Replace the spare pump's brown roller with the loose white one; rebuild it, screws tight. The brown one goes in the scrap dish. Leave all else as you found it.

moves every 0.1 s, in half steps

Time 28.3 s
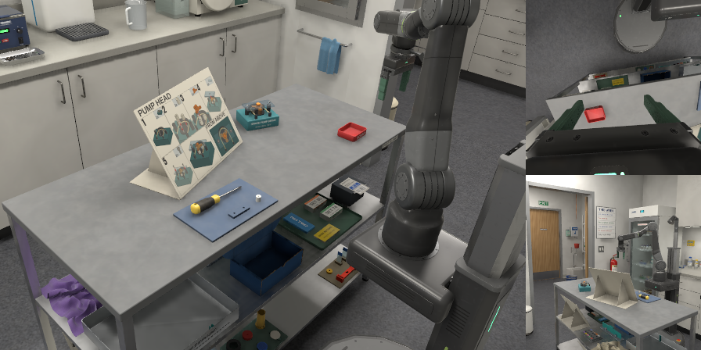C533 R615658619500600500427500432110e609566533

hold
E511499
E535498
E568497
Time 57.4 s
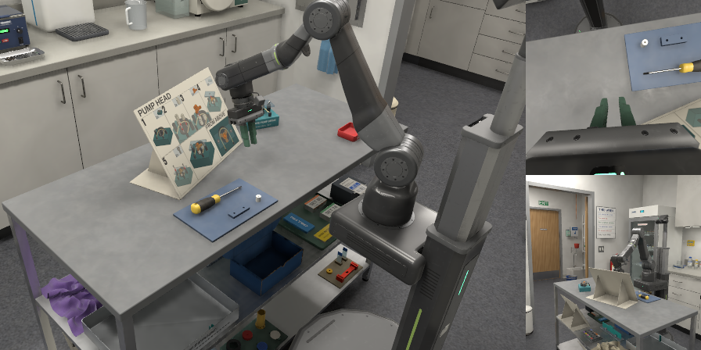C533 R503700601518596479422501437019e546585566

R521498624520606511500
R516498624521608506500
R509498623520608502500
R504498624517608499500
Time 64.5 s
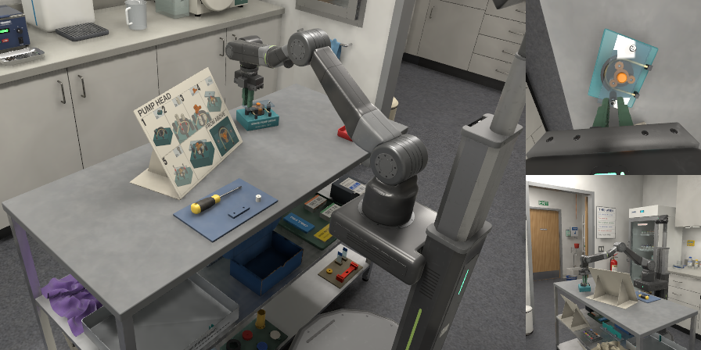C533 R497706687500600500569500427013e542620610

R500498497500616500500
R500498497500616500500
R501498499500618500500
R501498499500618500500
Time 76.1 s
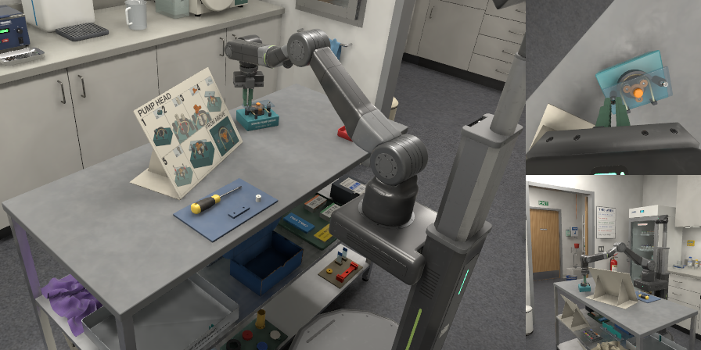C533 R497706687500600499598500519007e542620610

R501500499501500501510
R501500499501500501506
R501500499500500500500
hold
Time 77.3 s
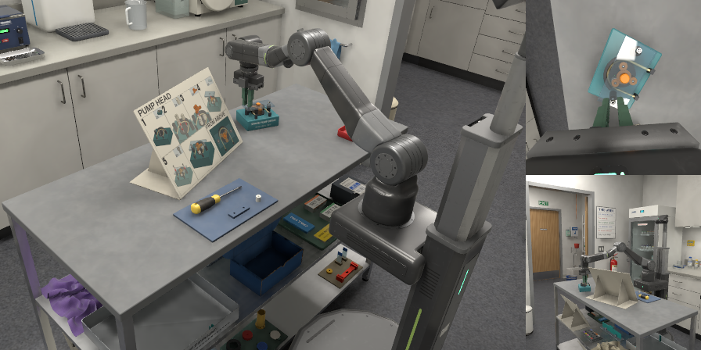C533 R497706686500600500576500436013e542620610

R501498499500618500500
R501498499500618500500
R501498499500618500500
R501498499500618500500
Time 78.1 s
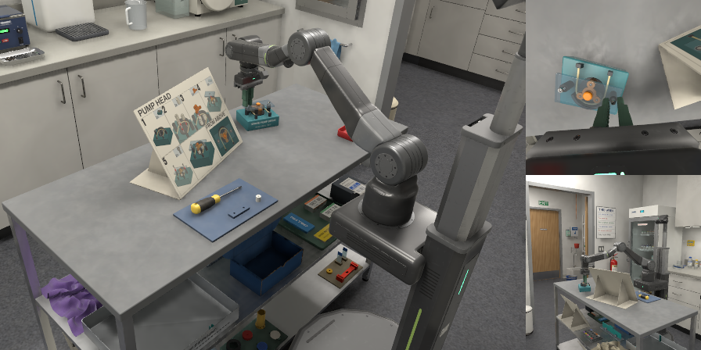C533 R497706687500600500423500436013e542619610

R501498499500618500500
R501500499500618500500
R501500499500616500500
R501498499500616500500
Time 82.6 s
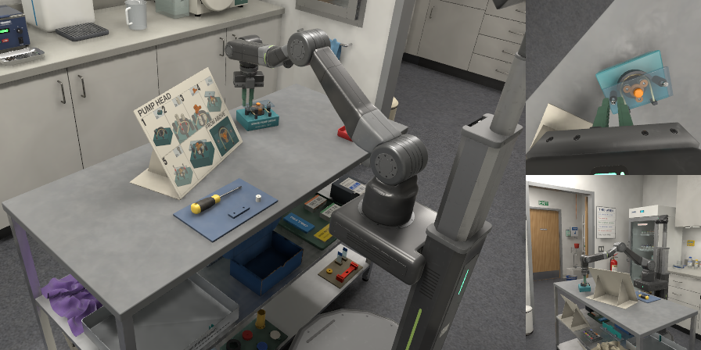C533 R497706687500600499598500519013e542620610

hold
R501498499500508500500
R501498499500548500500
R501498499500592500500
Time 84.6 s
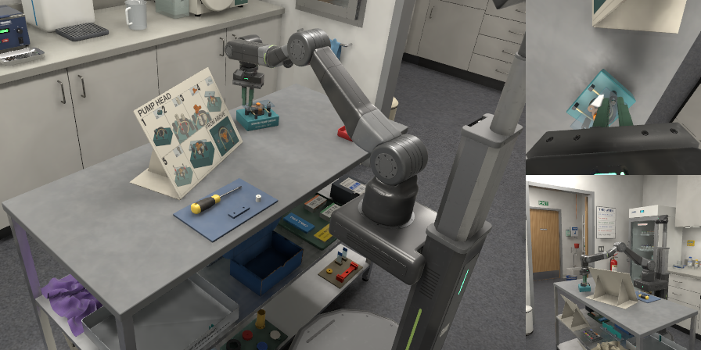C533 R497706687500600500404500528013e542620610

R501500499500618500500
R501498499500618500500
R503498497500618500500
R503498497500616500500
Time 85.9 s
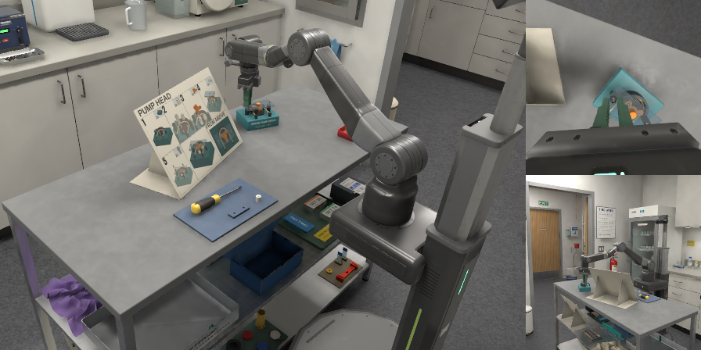C533 R497706687500600500533500594013e542619610

hold
hold
hold
R501500499500492500500
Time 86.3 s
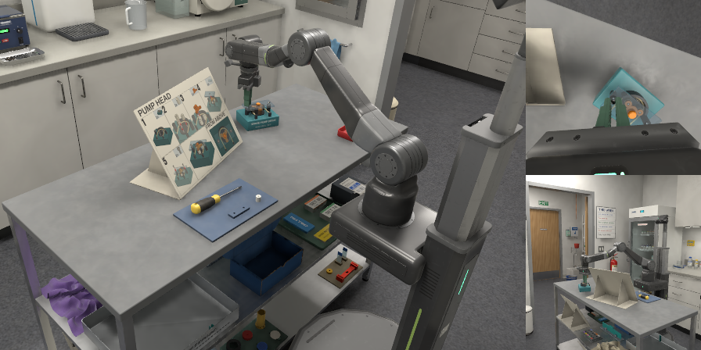C533 R497706687500600500533500594007e542619610

R501498499500452500500
R501498499500408500500
R501498499500388500500
R500498497500384500500
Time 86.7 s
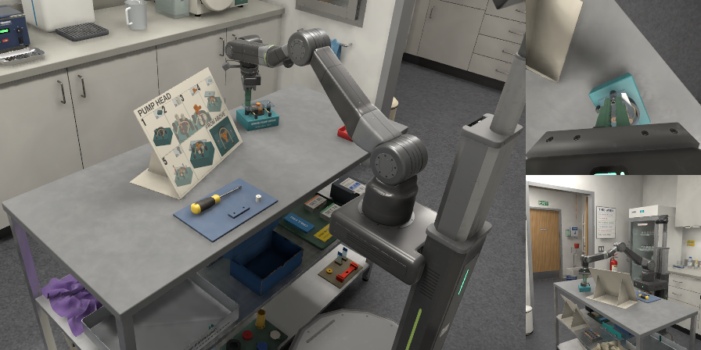C533 R497706687500600500478500597007e542619610

R500498497500382500500
R500498497500382500500
R500498497500382500500
R501498496500382500500
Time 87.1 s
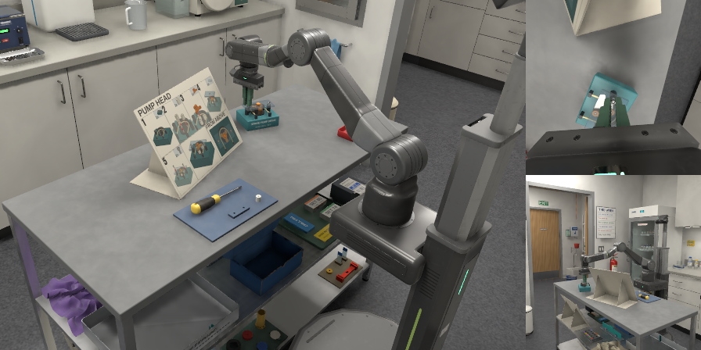C533 R497706687500600500411500545007e542619610

R501498496500382500500
R503498497499384499500
R503498497499384499500
R503498497500382500500
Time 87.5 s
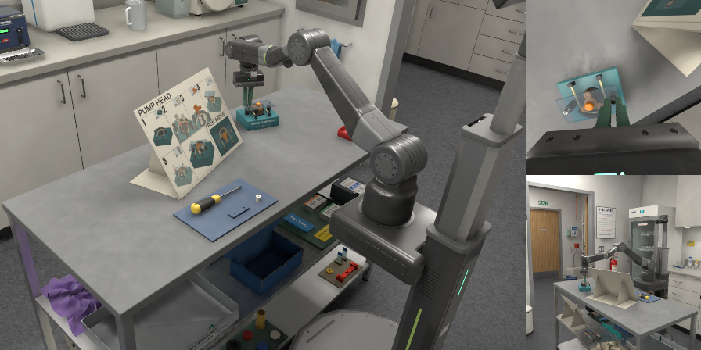C533 R497706687500600500404500471007e542620610

R503498497500382500500
R503498497500384500500
R503498497500384500500
R503500497501382499500
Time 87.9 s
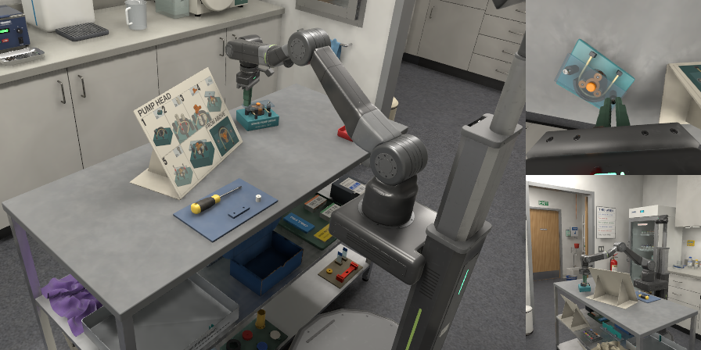C533 R497706687499600500460500408007e542619610

R503498497501382499500
R503498497500382500500
R503498497500382500500
R503498497500384500500
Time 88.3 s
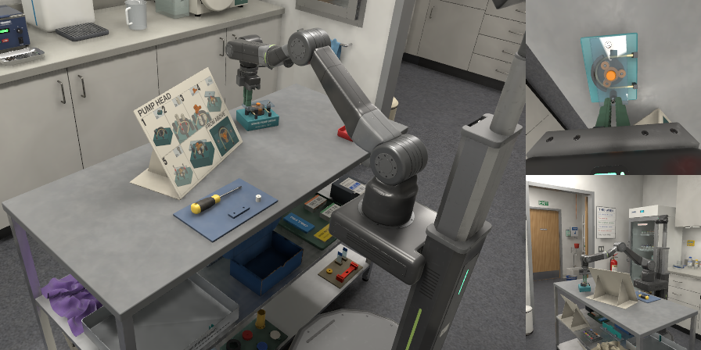C533 R497706687499600500545500411007e542619610

R503498497500384500500
R503498500501382499500
R503498500501382499500
R501498499500390500510
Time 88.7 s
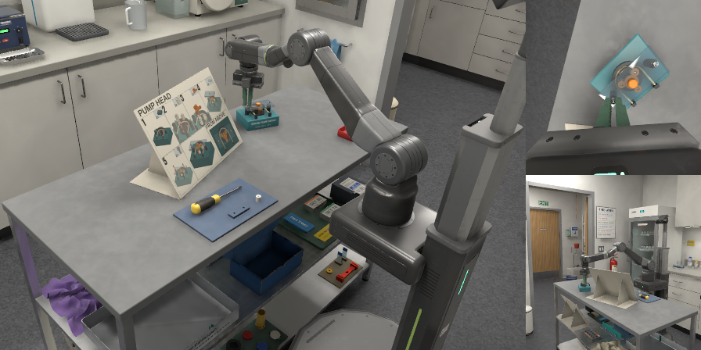C533 R497706686500600500597500478007e542620610

R501498499500432500506
R501498499500476500500
hold
hold
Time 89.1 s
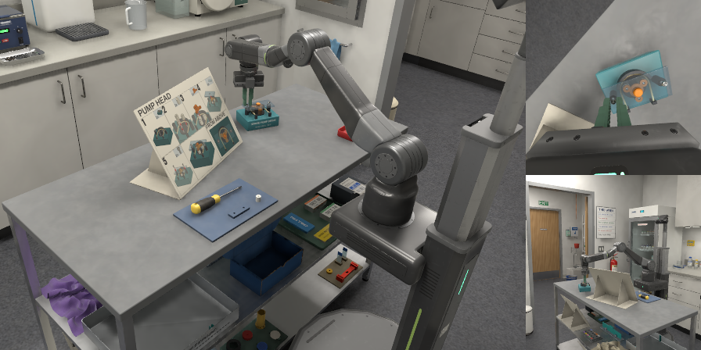C533 R497706687500600499598500519013e542620610

hold
R501500499500508500500
R501500499500548500500
R501498499500592500500
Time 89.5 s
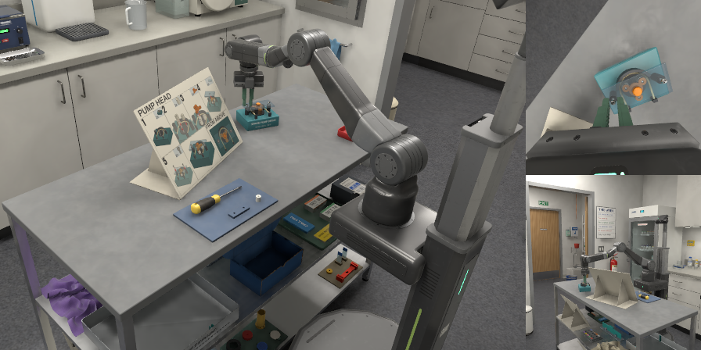C533 R497706687500600499600500504013e542620610

R501496499501612501500
R501498499500616500500
R501498496500618500500
R500500497500618500500
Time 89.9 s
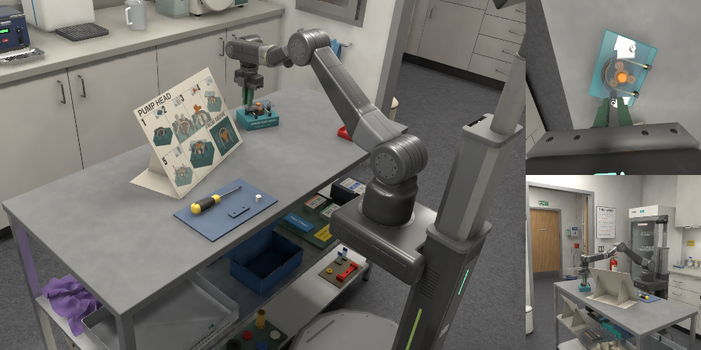C533 R497706687500600500569500427013e542619610

R501498499500618500500
R501498499500618500500
R501498499500616500500
R501498499500616500500
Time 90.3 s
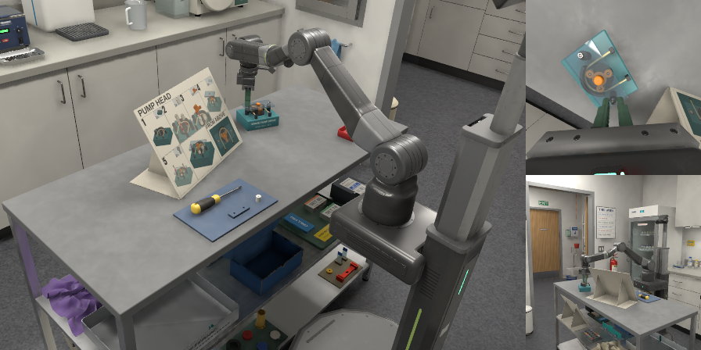C533 R497706687500600500488500401013e542619610

R501498499500618500500
R501498499500618500500
R500498497500618500500
R500498497500616500500
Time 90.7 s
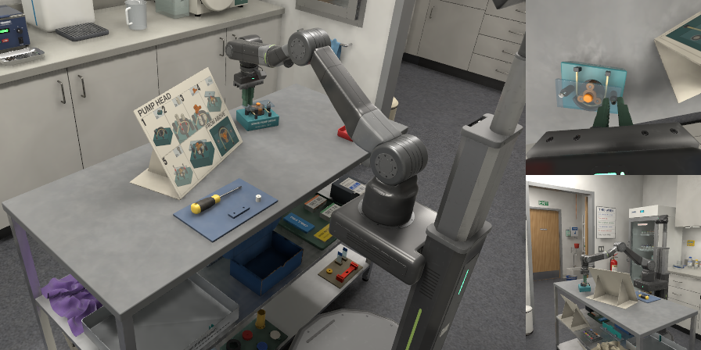C533 R497706687500600500416500445013e542619610

R501498499500616500500
R501498499500618500500
R501500499500618500500
R501498499500618500500
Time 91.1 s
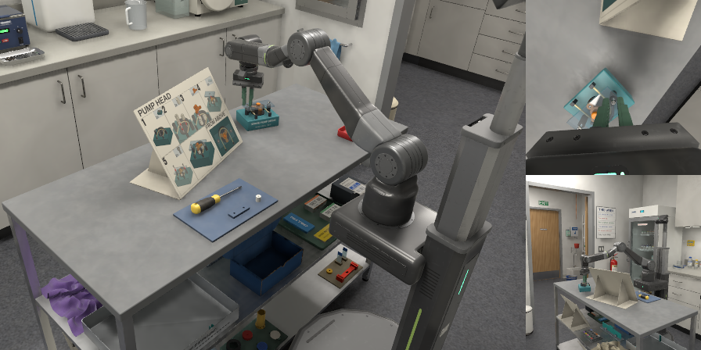C533 R497706687501600500404501529013e542620610

R503498497500618500500
R503498497501616501500
R501498499501616501500
R501498499500618500500
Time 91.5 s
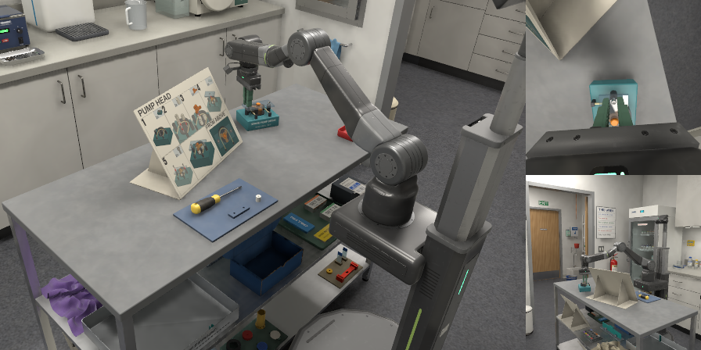C533 R497706687500600500460500592013e542619610

R501498499500618500500
R500498497500610500487
R500498497500568500500
R501500499500524500500
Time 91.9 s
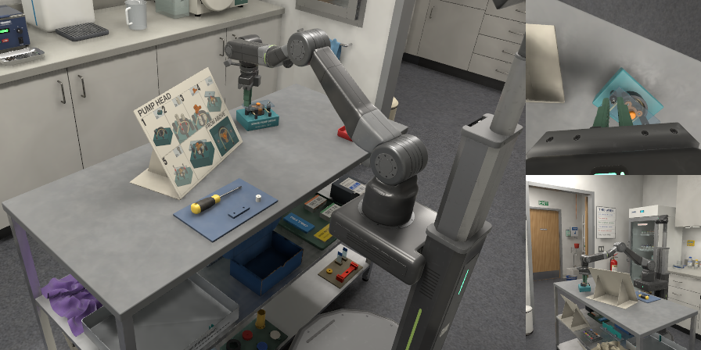C533 R497706687501600499532500595013e542620610

R501498499
hold
hold
R501498499501492501500
R501498499501452501500
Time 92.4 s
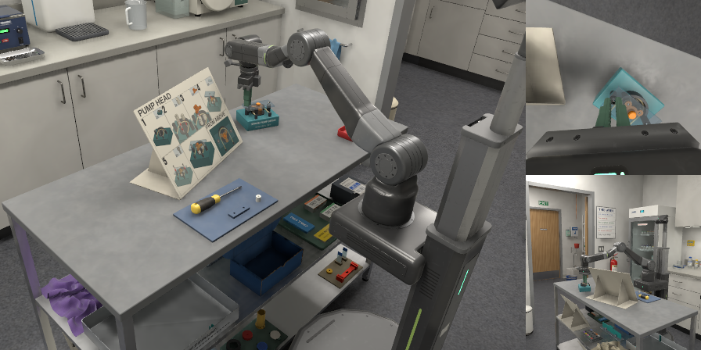C533 R497706687500600500531500595008e542620610

R501498499500408500500
R501498499500388500500
R501498499500384500500
R501498499500382500500
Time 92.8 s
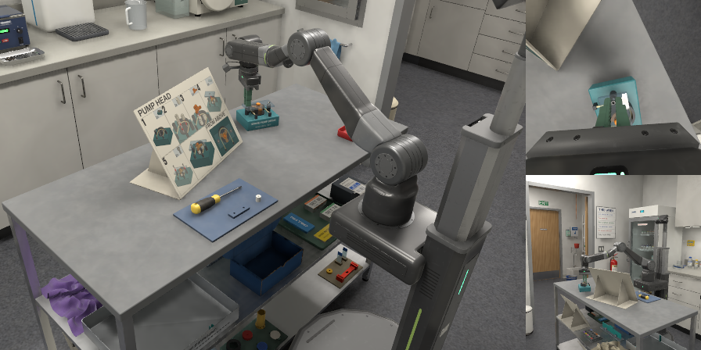C533 R497706687500600500457500590008e542620610

R501498499500382500500
R501498499500382500500
R501498499500382500500
R501498499500384500500
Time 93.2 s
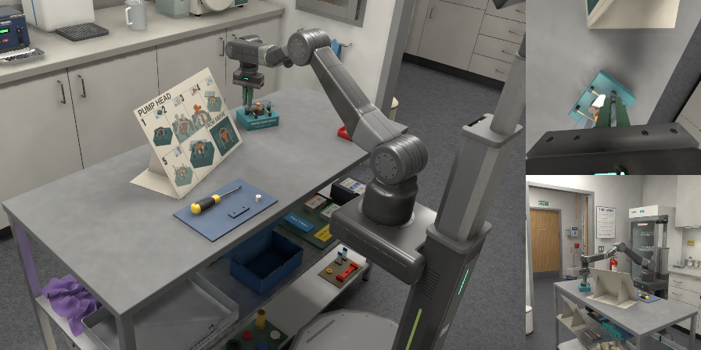C533 R497706687500600500406500535008e542619610

R503498497500384500500
R503498497500382500500
R503498497500382500500
R503498497500382500500
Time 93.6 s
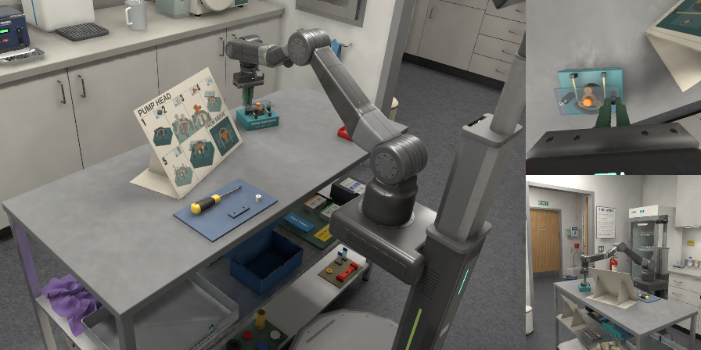C533 R497706687500600500419500442008e542619610

R503498497501384499500
R503498497501384499500
R501498499500382500500
R501498499500382500500
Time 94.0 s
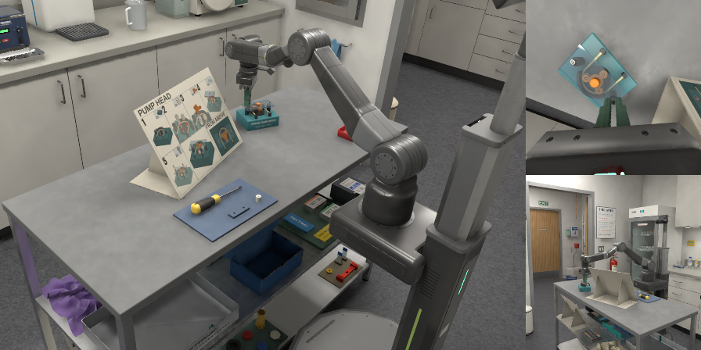C533 R497706687500600500492500400008e542619610

R501498499500382500500
R501498499500382500500
R501498499500384500500
R503498497501384501500
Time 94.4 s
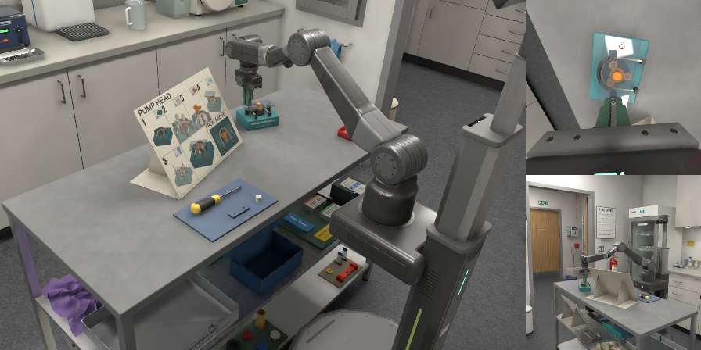C533 R497706687500600499564500423008e542620610

R501498499501382501500
R501498499500382500500
R501498499500390500500
R501496499500432500500
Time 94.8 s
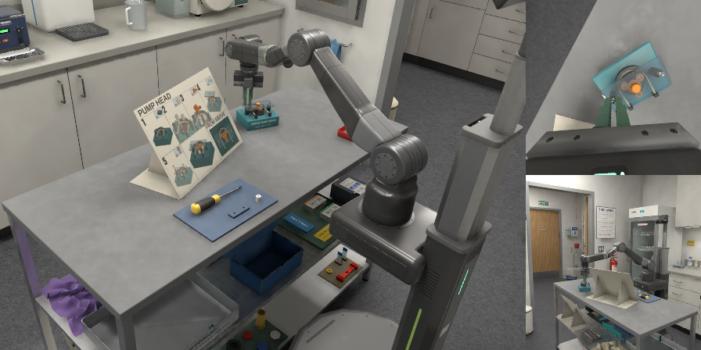C533 R497706687500600499600500498008e542620610

R501494499501476501500
hold
R503496497500500500500
hold
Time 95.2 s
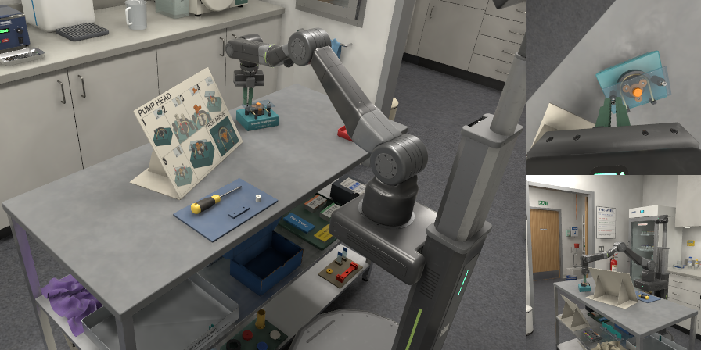C533 R497705687500600500598500519008e542619610

R500498497
hold
R501500499
R501502499500500500512
R501502499
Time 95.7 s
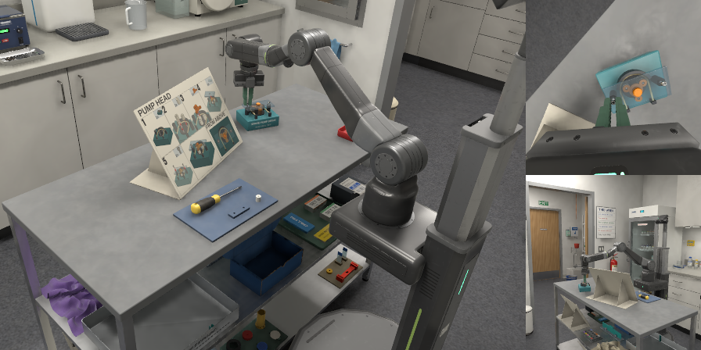C533 R497705687500600499598500519008e542620610

hold
hold
hold
hold
R501496499
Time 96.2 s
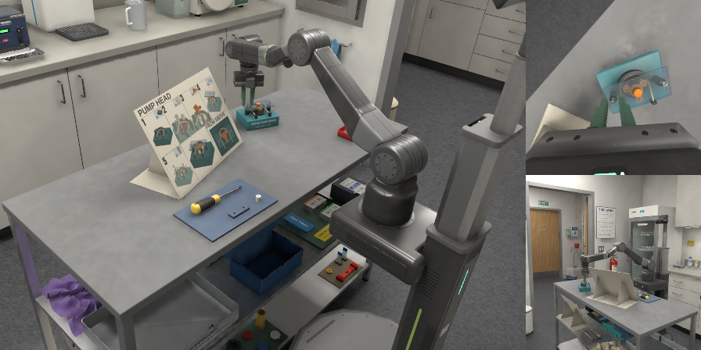C533 R497706687500600499598500519020e542620610

R501484499
R501474499500506500500
R511478502500540500500
R520490508500578500500
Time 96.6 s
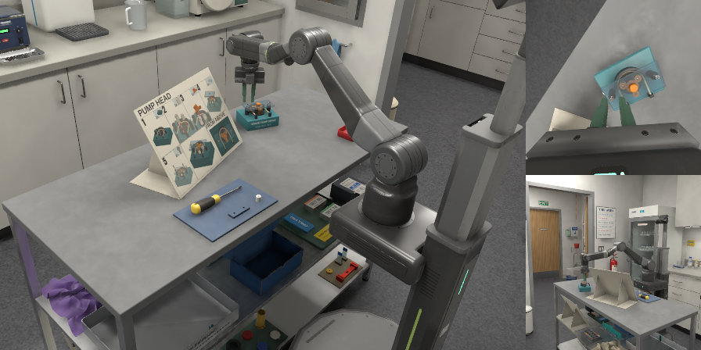C533 R498702687500600499600500507020e543618610

R524496509500600500500
R524498509501606499500
R524498509501608499500
R522500509500608500500
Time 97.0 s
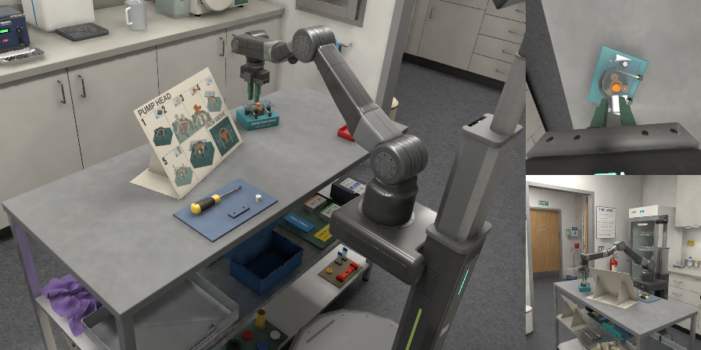C533 R504702690500600500569500428020e546617611

R520500508500608500500
R519500506500608500500
R516498507500610500500
R516498507500610500500
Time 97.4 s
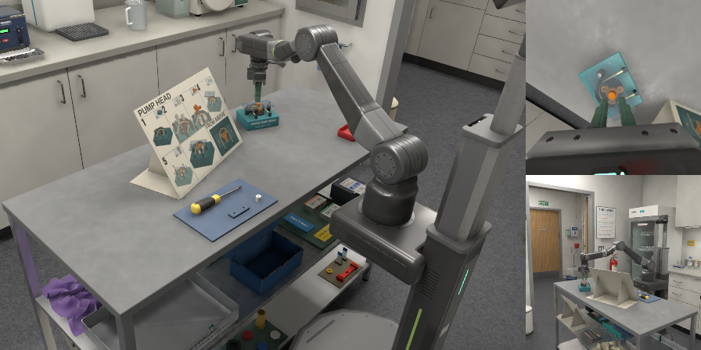C533 R507702692500600500495500400020e547617612

R516500504500608500500
R516498504500608500500
R516498504500608500500
R514500505500610500500
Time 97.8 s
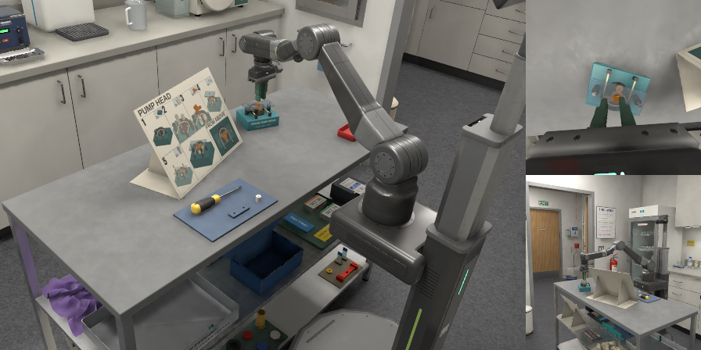C533 R510702693500600500432500427020e549616613

R514500505500610500500
R514500505500608500500
R514500505500608500500
R513500504500608500500
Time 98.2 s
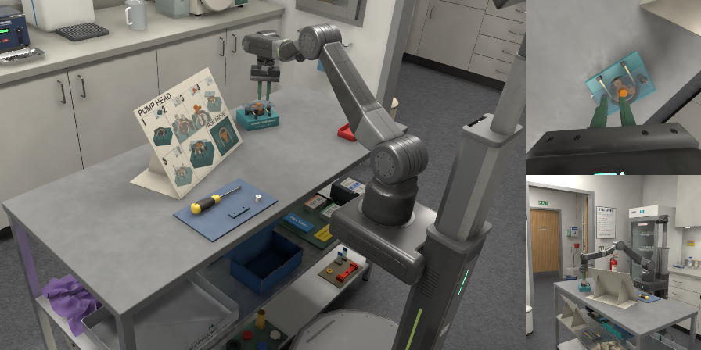C533 R513702695500600500400500509020e550616614

R513500504500610500500
R513500504500610500500
R511500502500608500500
R511500502500608500500
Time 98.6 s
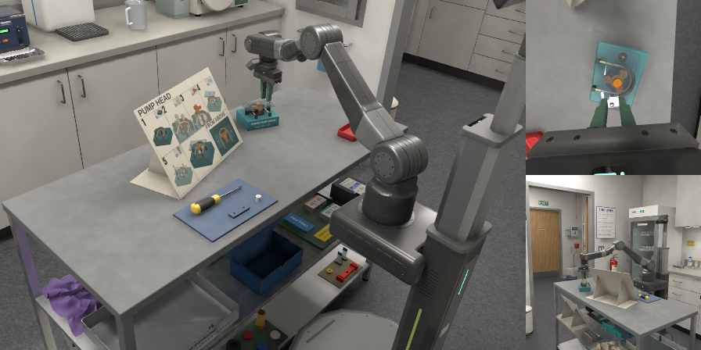C533 R515703696500600500438500579020e551616615

R511500502500608500500
R513500504500608500500
R511500502500608500500
R510500504500602500500
